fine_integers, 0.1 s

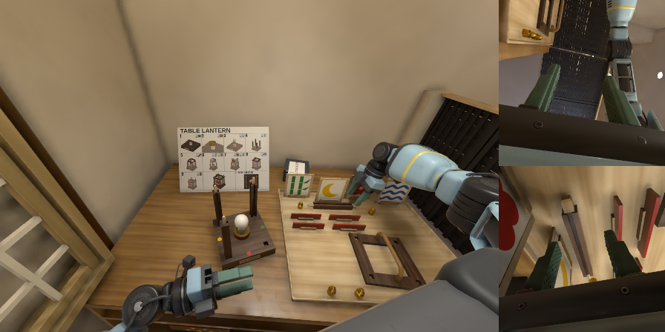R 491 -586 930, 7 24 -97, -95 31 1, 54. L 294 -81 1008, -7 -100 0, 0 0 100, 52. Base. Camera 104 -27 1455, 78 -25 -57, -30 -95 0
49087,-58608,93013,-17147,23761,2300,5372,29433,-8101,100773,15676,-581,-506,5247,0,0,0

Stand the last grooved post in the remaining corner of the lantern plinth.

49139,-58837,92742,-16857,24031,2312,5372,29410,-8083,100775,15672,-584,-507,5247,-18,18,-3
